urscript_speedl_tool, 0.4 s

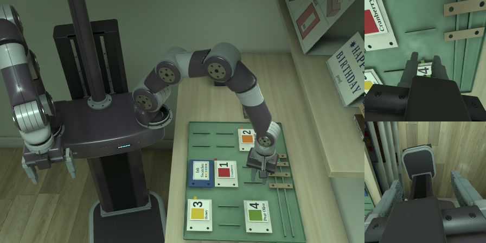R -382 814 654, 0 100 0, -98 0 -18, 94. L 241 1040 805, -1 100 1, 93 1 -37, 28. Base. Camera 1122, -2 69 73, 100 3 0

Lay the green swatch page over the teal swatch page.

speedl(in_tool([0.002, 0.000, 0.001, 0.00, 0.00, 0.00]), a=5) # right
rq_move(0) # right
speedl(in_tool([-0.230, 0.057, 0.038, 0.01, 0.02, -0.68]), a=5) # left
rq_move(178) # left
set_base([0.000, 0.000, 0.000])
